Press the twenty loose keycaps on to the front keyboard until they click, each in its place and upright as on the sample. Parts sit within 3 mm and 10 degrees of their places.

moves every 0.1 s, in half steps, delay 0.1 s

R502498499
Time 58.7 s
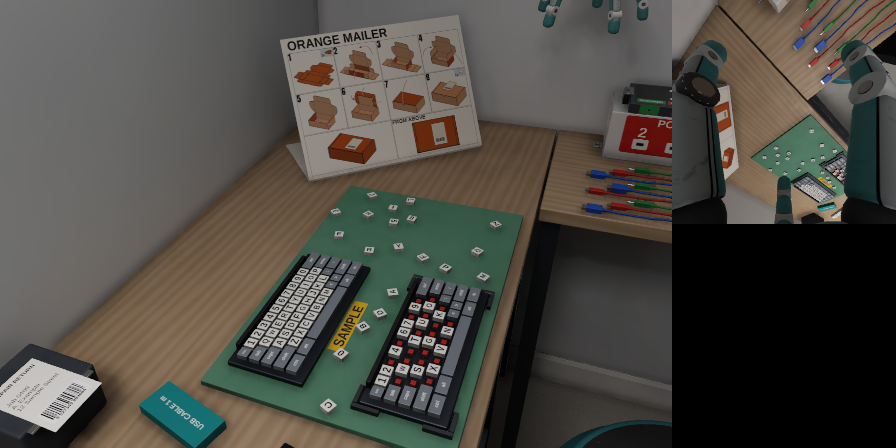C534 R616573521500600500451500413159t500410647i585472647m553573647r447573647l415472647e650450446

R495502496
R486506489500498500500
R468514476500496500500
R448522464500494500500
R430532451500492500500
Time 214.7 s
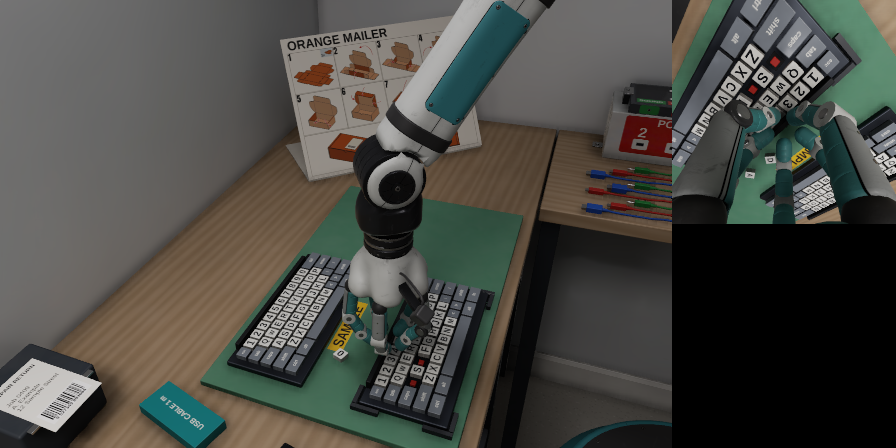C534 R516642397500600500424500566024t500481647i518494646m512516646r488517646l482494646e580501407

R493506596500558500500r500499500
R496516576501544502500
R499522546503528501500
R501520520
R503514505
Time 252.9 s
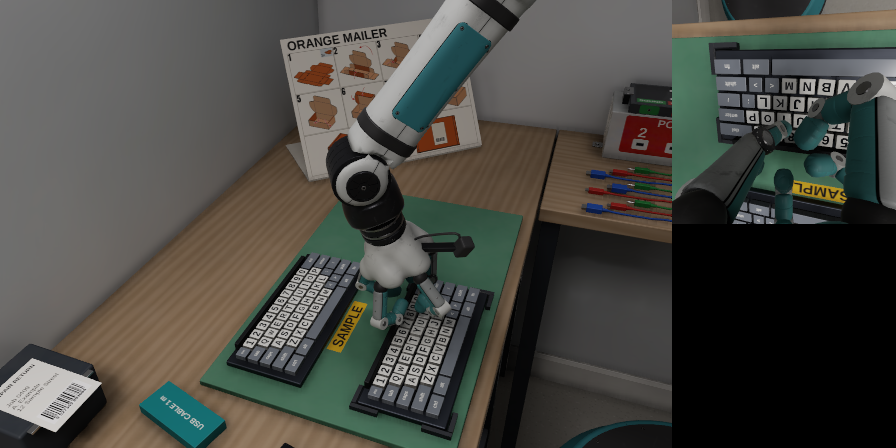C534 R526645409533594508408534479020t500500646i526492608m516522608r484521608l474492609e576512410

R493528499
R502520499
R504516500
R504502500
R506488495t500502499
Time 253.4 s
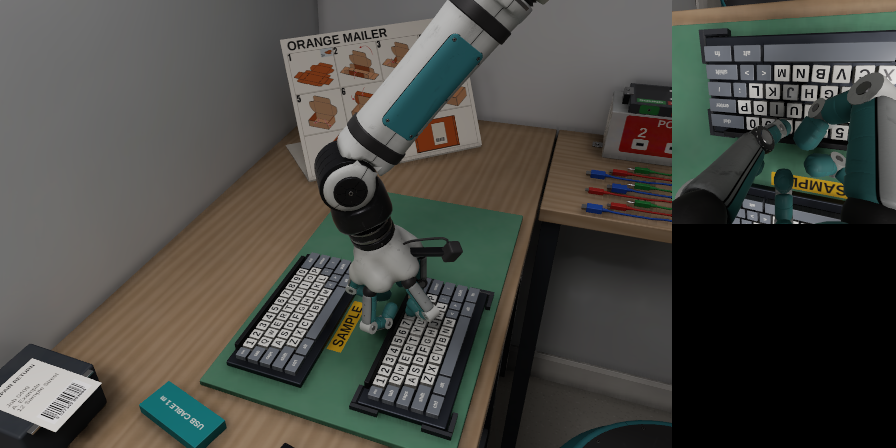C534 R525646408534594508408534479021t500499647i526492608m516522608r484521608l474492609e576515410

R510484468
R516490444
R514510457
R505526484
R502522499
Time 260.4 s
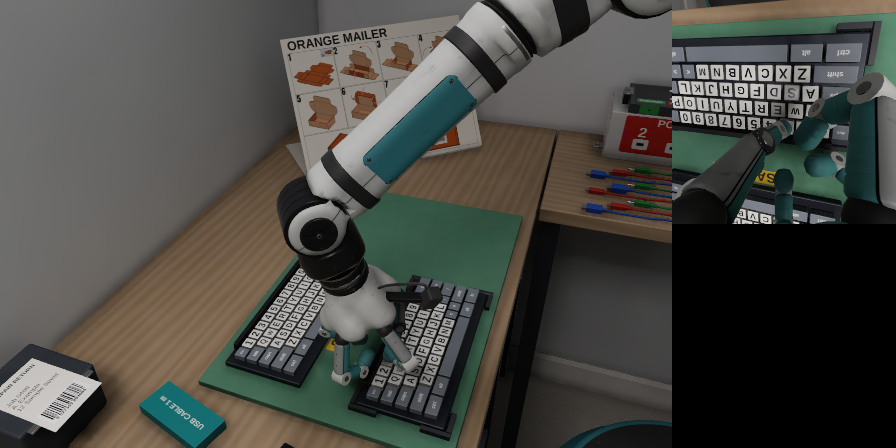C534 R516645386533594508408534479020t500500646i526492608m516522608r484521608l474492609e576527399

R515490443
R515510454
R508526485
R503522501
R504516503
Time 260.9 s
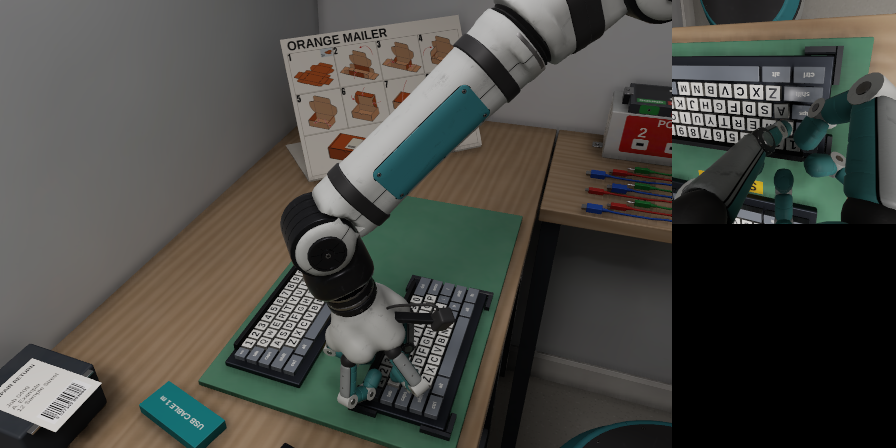C534 R517646378533594508408534479020t500500647i526492608m516522608r484521608l474492609e577528395

R504502503
R508488503
R522484500
R537490497
R530510498
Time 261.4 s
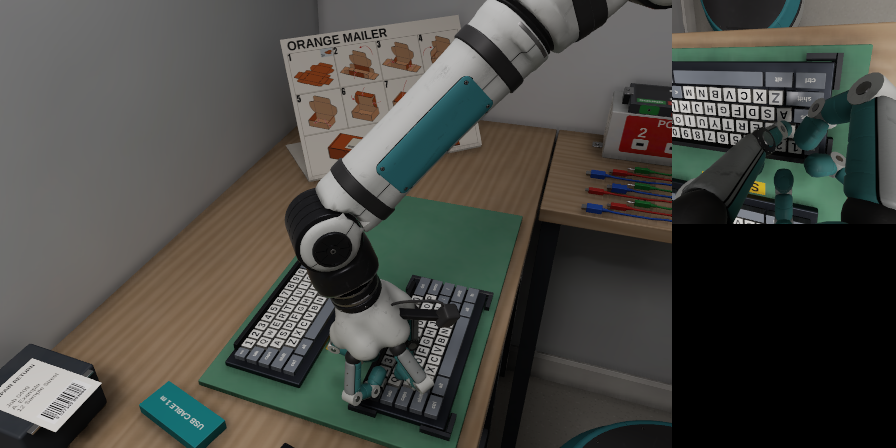C534 R522645378533594508408534479020t500500646i526492608m516522608r484521608l474492609e577522395

R513526500
R503520501
R503516501
R504502503
R508488503
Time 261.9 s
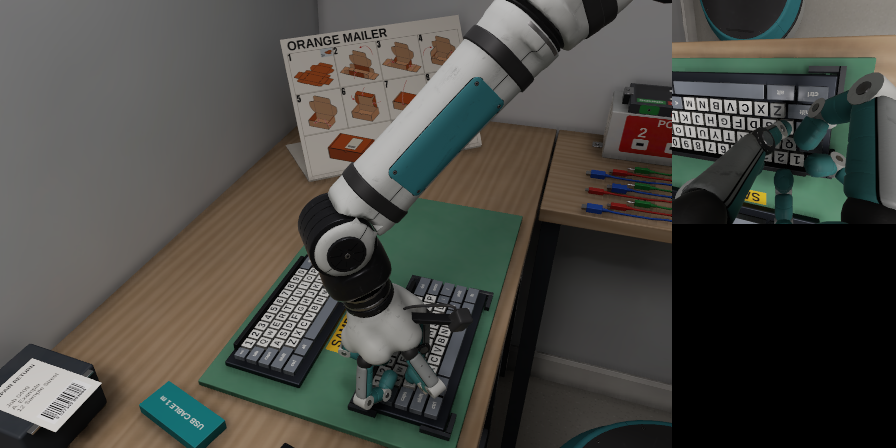C534 R522646378533594508408534479020t500500647i526492608m516522608r484521608l474492609e577523394

R524484503
R538490503
R531510504
R514526502
R503522501
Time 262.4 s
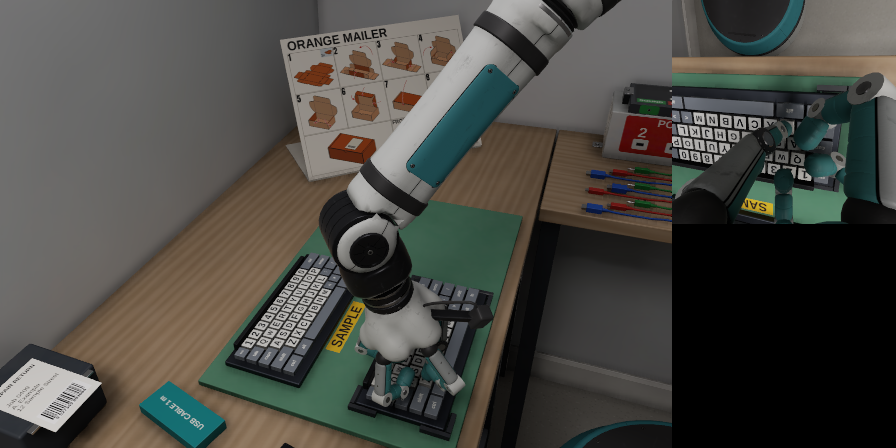C534 R527646378533594508408534479020t500500647i526492608m516522608r484521608l474492609e578518394

R503516501
R504502500
R504488500
R503484501
hold
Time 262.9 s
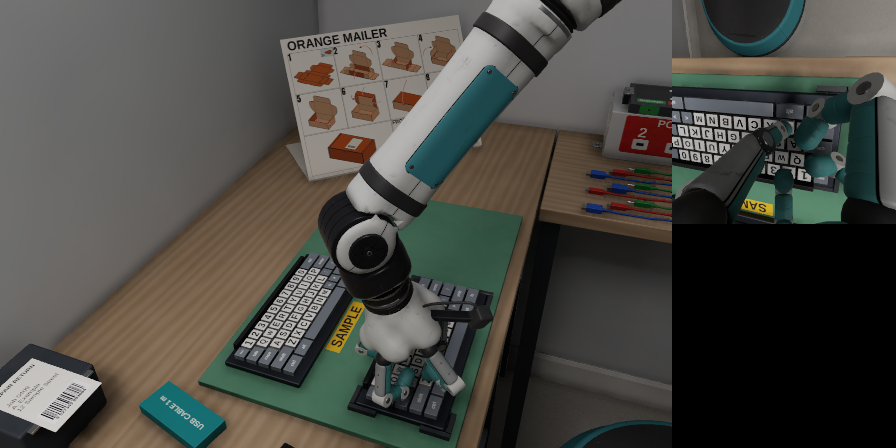C534 R527645378533594508408534479020t500500646i526492608m516522608r484521608l474492609e579516394

hold
hold
R500460500
R495422496
R480402483
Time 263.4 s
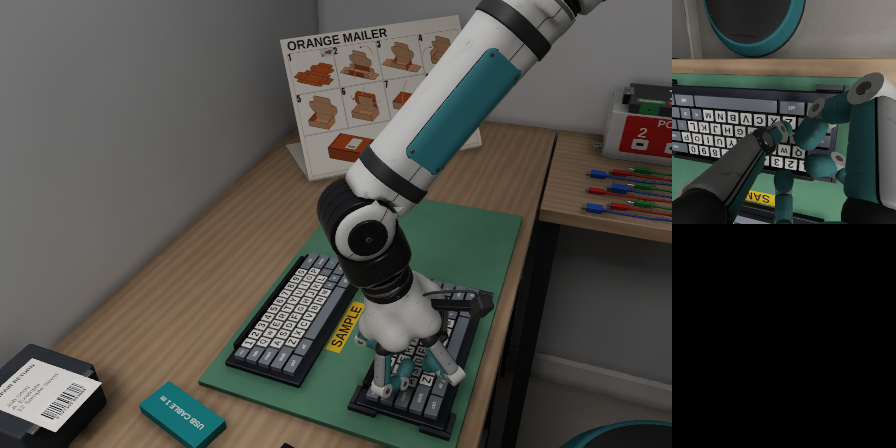C534 R527637377533594508408534479020t500500646i526492608m516522608r484521608l474492609e580510394

R466412473
R449446461
R443482455
R457500464
R474500480
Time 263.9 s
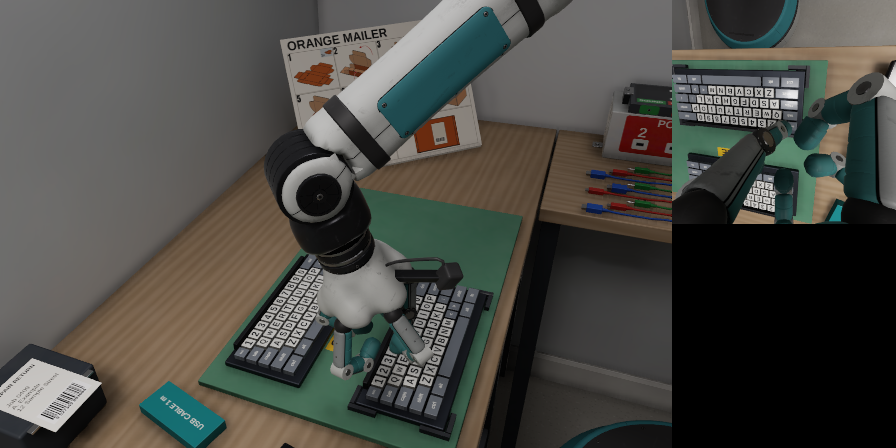C534 R513625367533594508408534479020t500500646i526492608m516522608r484521608l474492609e579518391

R491498491
hold
hold
hold
Rt500499500i500500501
Rt500486505i503499511m502503511r498503511l497499511
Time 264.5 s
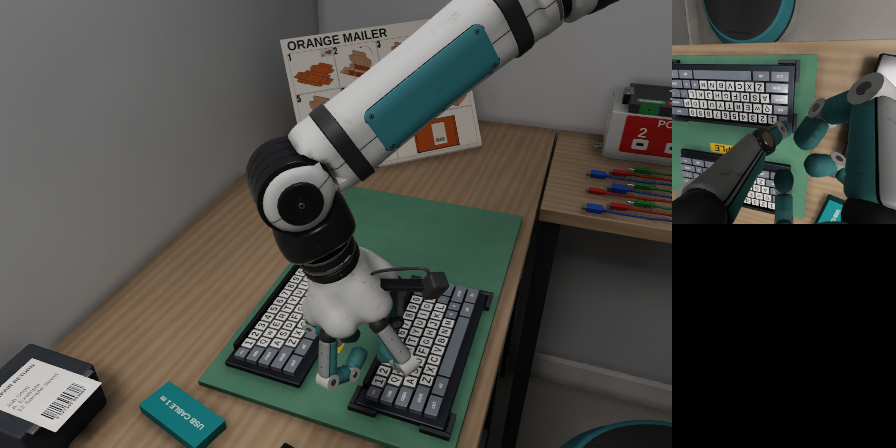C534 R512625367533594508408534479020t500500646i526492608m516522608r484521608l474492609e579520391

Rt500457510i519494531m512516531r488517531l481494530
Rt500434506i544486537m527537537r473538537l456486537
Rt500429495i553483525m532545525r468545525l447483525
Rt500451490i537488508m523532508r477531508l463488508
Ri520493499m513517499r487517499l480493499
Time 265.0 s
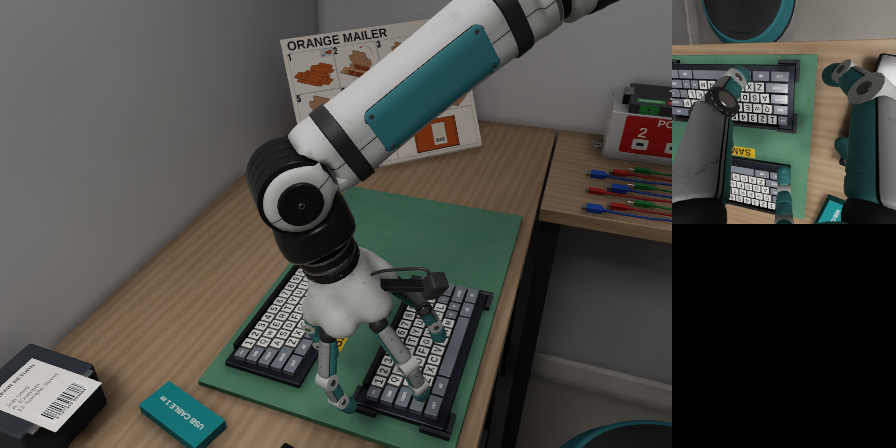C534 R512625367533594508408534479148t500418650i578475648m548566648r452566648l422475648e579520391

Ri508497498
Rm502503499l496499499
hold
hold
hold
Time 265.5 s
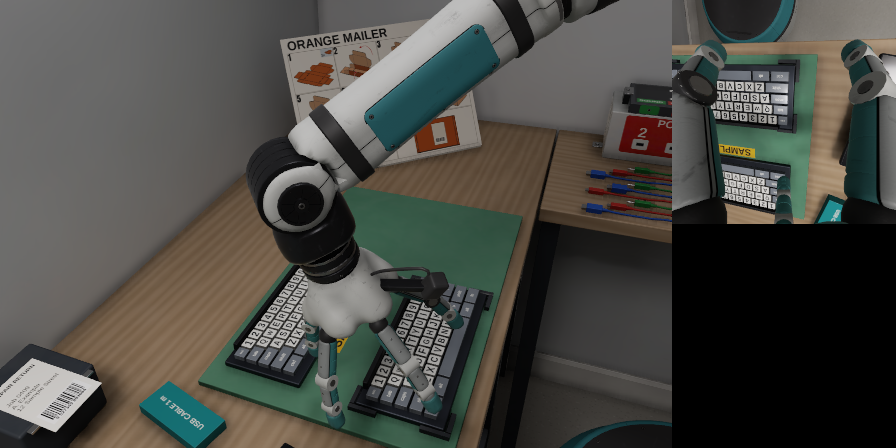C534 R512625367533594508408534479159t500410646i586472647m553572647r447573647l415472647e579520391

hold
hold
hold
hold
hold
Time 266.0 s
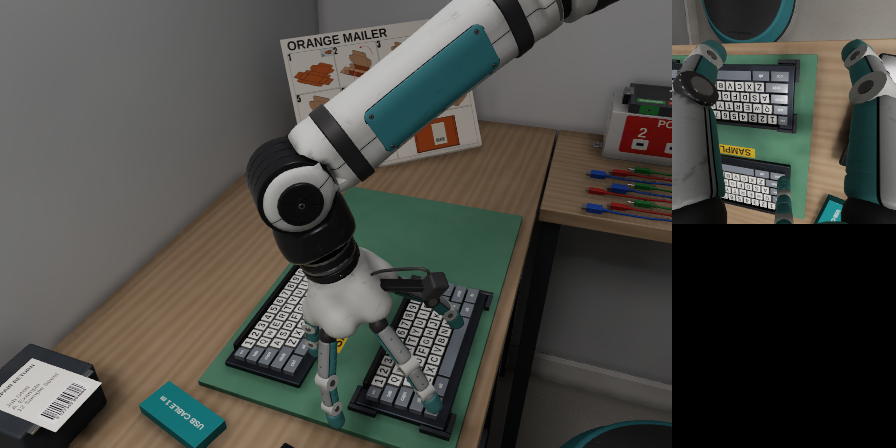C534 R512625367533594508408534479159t500410646i586472646m553572647r447573647l414472647e579520391

hold
hold
hold
hold
hold
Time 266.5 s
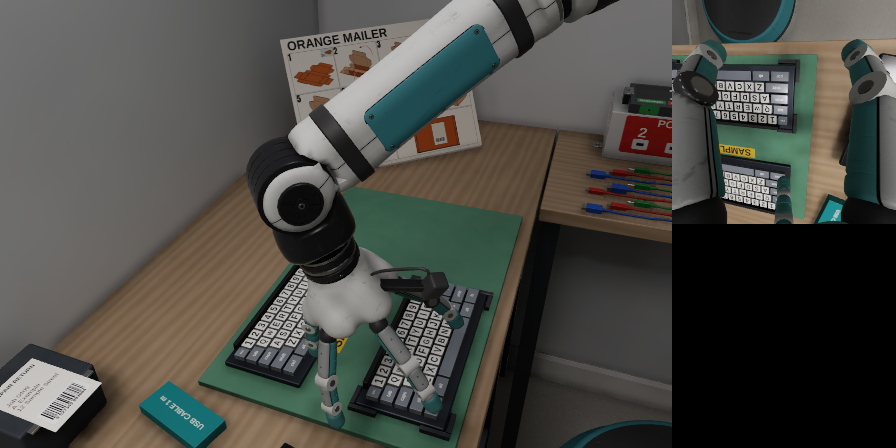C534 R512625367533594508408534479159t500410646i586472646m553572647r447573647l414472647e579520391

done
